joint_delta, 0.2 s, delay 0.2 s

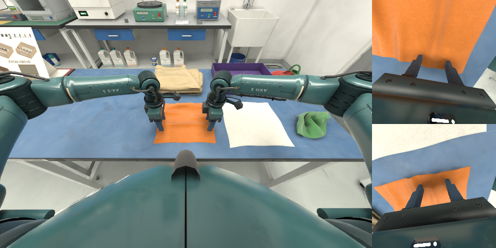R joints 85 32 -98 97 -95 77 -24, 460 -106 26, 0 5 -100, -100 0 0, 55. L joints 83 33 -97 97 -96 77 -25, 461 109 26, 0 -6 -100, -100 1 0, 56. Torso joints 345. Base. Head 0 52. Camera 105 0 466, 62 0 -78, 0 -100 0

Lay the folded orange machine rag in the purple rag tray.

R485496493491487486497500 L485496494490487486497500 E499500
